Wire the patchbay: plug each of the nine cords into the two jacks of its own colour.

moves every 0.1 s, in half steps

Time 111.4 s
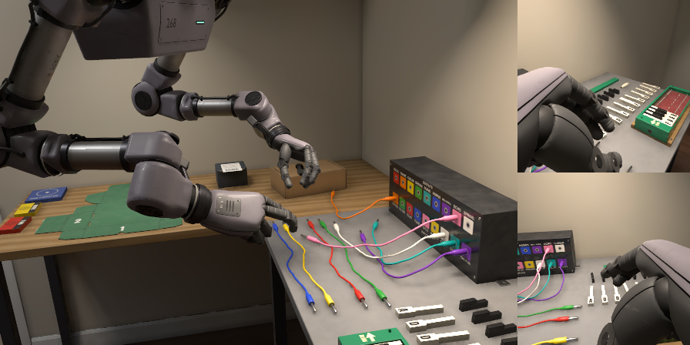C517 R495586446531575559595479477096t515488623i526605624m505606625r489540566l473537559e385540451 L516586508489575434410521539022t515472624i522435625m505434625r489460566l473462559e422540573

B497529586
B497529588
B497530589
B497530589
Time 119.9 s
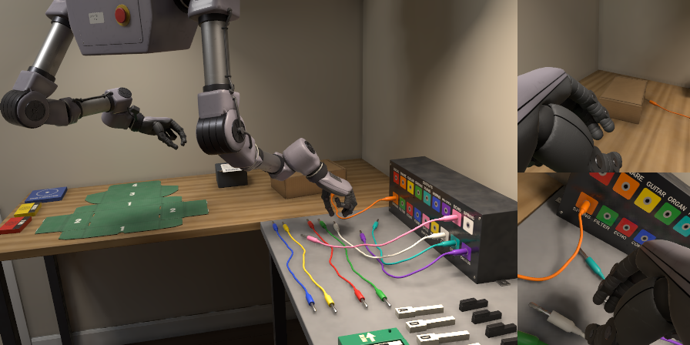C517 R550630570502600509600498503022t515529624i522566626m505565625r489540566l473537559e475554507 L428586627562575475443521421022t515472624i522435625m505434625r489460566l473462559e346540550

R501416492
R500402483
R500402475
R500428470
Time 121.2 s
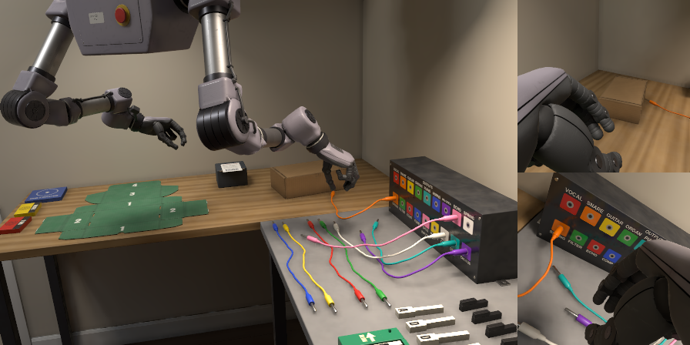C517 R550609563502600509600498503022t515529624i522566626m505565625r489540566l473537559e478547491 L428586626562575475443521421022t515472624i522435625m505434625r489460566l473462559e346540550

R500522525
R500548532
R498574529500502500500
R498590523
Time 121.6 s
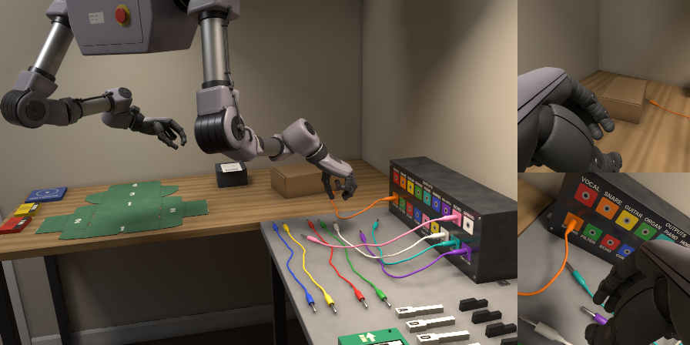C517 R550620569502600509600498502022t515529624i522566626m505565625r489540566l473537559e475552501 L428586627562575475443521421022t515472624i522435625m505434625r489460566l473462559e346540550

R498586512
R500572506
R499552502
R500532500
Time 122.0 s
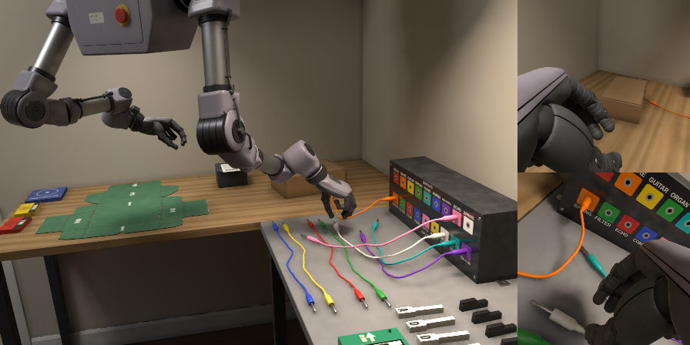C517 R550634570502600509600498502022t515529624i522566626m505565625r489540566l473537559e475555508 L428586627562575475443521421022t515472624i522435625m505434625r489460566l473462559e346540550

R500512500
hold
R500500500
hold
R500502500
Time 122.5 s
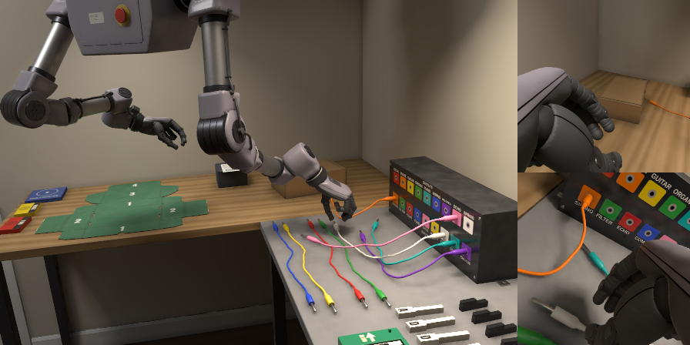C517 R550635570502600509600498502022t515529624i522566626m505565625r489540566l473537559e475555509 L428586627562575475443521421022t515472624i522435625m505434625r489460566l473462559e346540550

R500508506
R500518513
R500532517
R500538517
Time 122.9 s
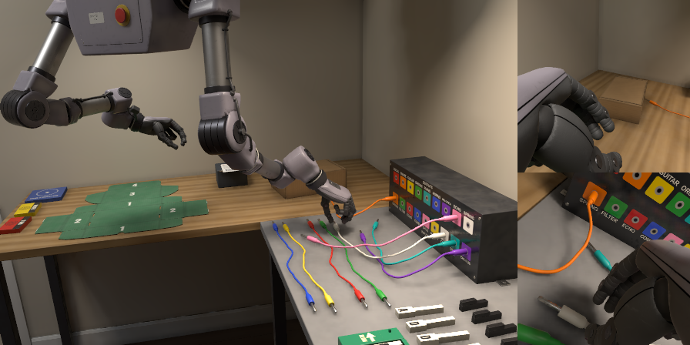C517 R550639572502600509600498502022t515529624i522566626m505565625r489540566l473537559e476556513 L428586627562575475443521421022t515472624i522435625m505434625r489460566l473462559e346540550

R500536513500498500500
R500530506
R500524500
R500516500
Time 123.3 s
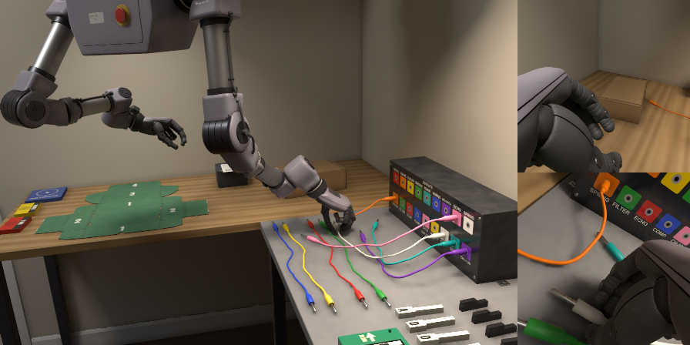C517 R550645574502600509600498503022t515529624i522566626m505565625r489540566l473537559e477557517 L428586627562575475443521421022t515472624i522435625m505434625r489460566l473462559e346540550

R499508502
hold
Rt500504500i500496500m500497500
Rt500505500i499494500m500496500
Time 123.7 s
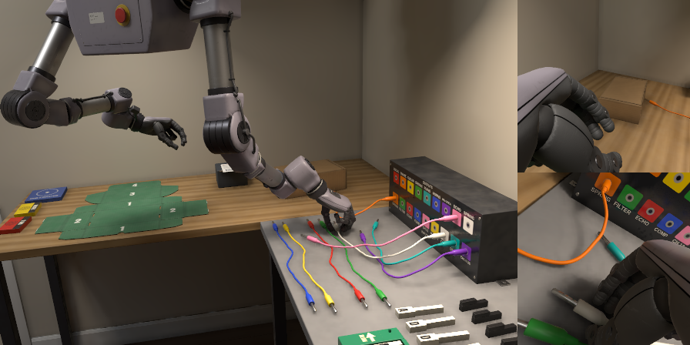C517 R550646574502600509600498503020t514528625i522564626m505563625r489540566l473537559e477557517 L428586626562575475443521421022t515472624i522435625m505434625r489460566l473462559e346540550

Ri499494500m500496500
R499508497t501506500i499494500m500496501
Rt501507500i499494500m500496501
Ri499493499m500495500
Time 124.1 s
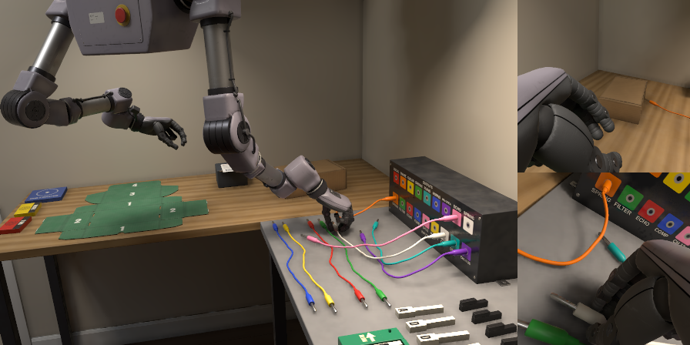C517 R550645575501600509600498503014t513529625i521557626m505559626r489540566l473537559e477557517 L428586627562575475443521421022t515472624i522435625m505434625r489460566l473462559e346540550

Rt502510499i499493500m500494500
Rt502507499i500498500m500494500
Rt502508498i500497499m500499499
Rt503521493i499491496m500495496r500500499l500500499
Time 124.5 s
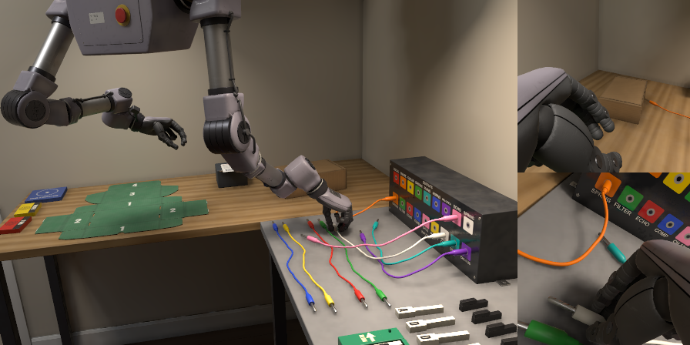C517 R550645575501600509600498503010t513530626i521554626m505554625r489540566l473537559e477557517 L428586627562575475443521421022t515472624i522435625m505434625r489460566l473462559e346540550

Rt505535486i499485493m500489493r500500497l500500497
Rt506543480i498480490m500484491
Rt506541480r500500497l500500497
Rr500500497l500500498
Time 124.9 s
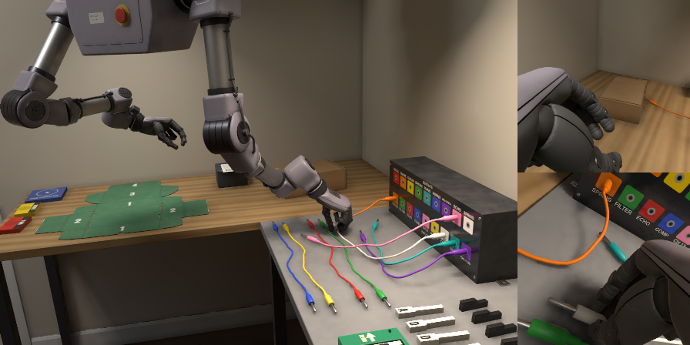C517 R550646575501600509600499503006t513532625i521554626m505553624r489540562l473537556e477557517 L428586627562575475443521421022t515472624i522435625m505434625r489460566l473462559e346540550

Rl500500498
Rt507540481r500500497l500500498
hold
Rt503521493i499489496m500492496r500500499
Rt500501500i500500501m500499500r500500502l500500501
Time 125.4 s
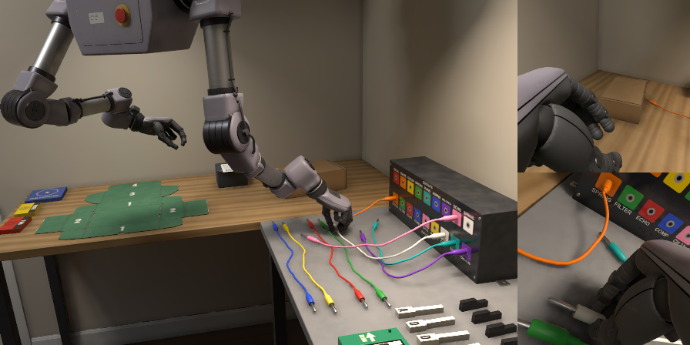C517 R550646575501600509600498503006t513532625i521554626m505554624r489540559l473537554e477557517 L428586627562575475443521421022t515472624i522435625m505434625r489460566l473462559e346540550

Rt500499500i500501500m500501500r500500502
hold
Rt500500499i500501499m500501499
Rt500499500
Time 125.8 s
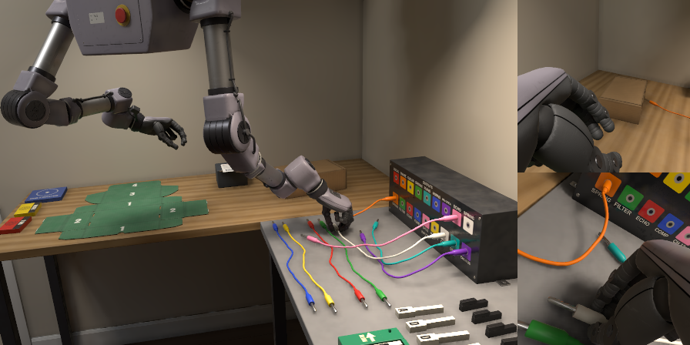C517 R550646575501600509600498503011t513530625i521556626m505556625r489540561l473537555e477557517 L428586627562575475443521421022t515472624i522435625m505434625r489460566l473462559e346540550

Rt500496500i500505500m500505500
Rt501495500i501509499m500508500r500500502l500500502
Rt502496500r500500504l500500504
Ri500504500m500503501
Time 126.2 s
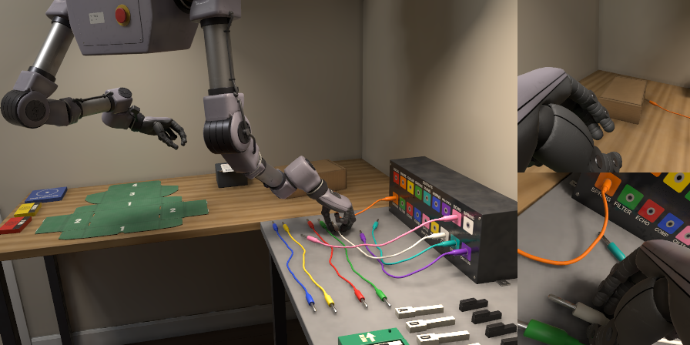C517 R550646574501600509600498503019t514529624i522564625m505563624r489540564l473537558e477557517 L428586626562575475443521421022t515472624i522435625m505434625r489460566l473462559e346540550

Rr500500503
Rt501501500m500501501l500500501
Rt502512498i500495499m500497499r500500499
Rt503524492i499489496m500491496r500500497l500500498
Rt505534485i499484493m500485493
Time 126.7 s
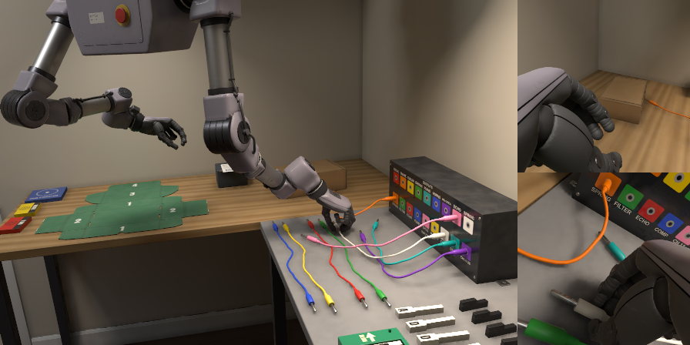C517 R550646574502600509600498503009t515537623i522561625m505560623r489540564l473537559e477557518 L428586627562575475443521421022t515472624i522435625m505434625r489460566l473462559e346540550

Rt504528486i499485494m500487494r500500497l500500497
Ri499484494m500487494r500500497l500500498
Rt503526487l500500498
Rr500500497l500500498
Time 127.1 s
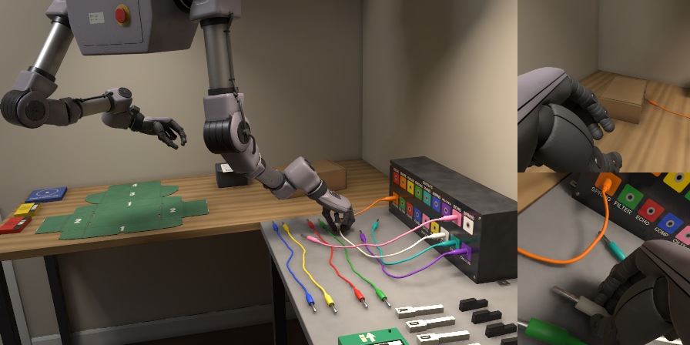C517 R550646574502600509600498503006t515539622i522561624m505559623r489540561l473537555e477557518 L428586627562575475443521421022t515472624i522435625m505434625r489460566l473462559e346540550

Rl500500498
Rr500501497l500501498
R498500499
R498492499
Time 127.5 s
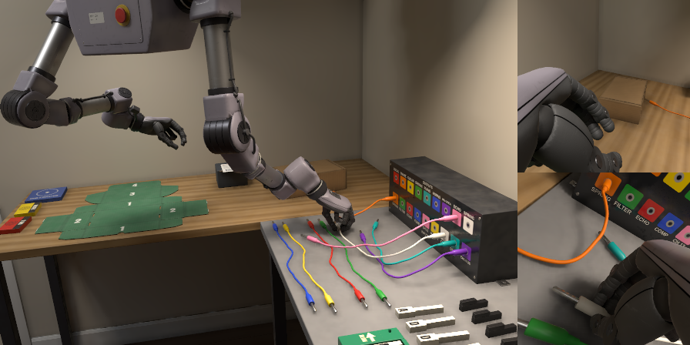C517 R550646574502600509600498503006t515539622i522561624m505559623r488541558l473538553e477557518 L428586627562575475443521421022t515472624i522435625m505434625r489460566l473462559e346540550

R499474497t503523490i499485495m500488495r500501499l500501498
R503452497500502500500t502516494i499489496m500491497r500501499
R508430488500508500500r500501499
R512416477499520502500m500491496r500501499l500501499
